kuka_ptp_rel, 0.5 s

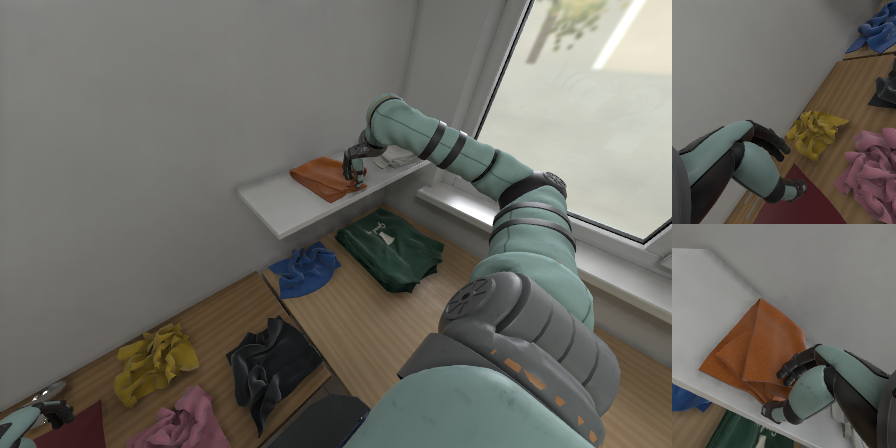R joints 24 86 -3 111 99 -98 72, 440 -435 1233, 0 0 -100, 97 -24 0, 34, tips 13 16 105, 18 63 106, 3 63 106. L joints 41 81 -58 137 58 -71 86, 373 241 1054, 0 0 -100, -98 20 0, 36, tips 13 -15 104, 17 -64 105, 3 -63 105. Torso joints 394. Base. Head -40 40. Camera 64 -55 1535, 58 -49 -65, -64 -77 1

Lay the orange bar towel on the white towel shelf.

R: PTP_REL {A1 1.24, A2 -0.60, A3 -1.01, A4 -0.86, A5 -0.30, A6 -0.25, A7 -0.36}
R: GRIP(13.8)
R: SET_thumb({thumb_x 0.0, thumb_y 10.2, thumb_z 0.0})
R: SET_index({index_x 0.0, index_y -10.9, index_z 0.1})
R: SET_middle({middle_x 0.0, middle_y -10.9, middle_z 0.0})
L: GRIP(36.2)
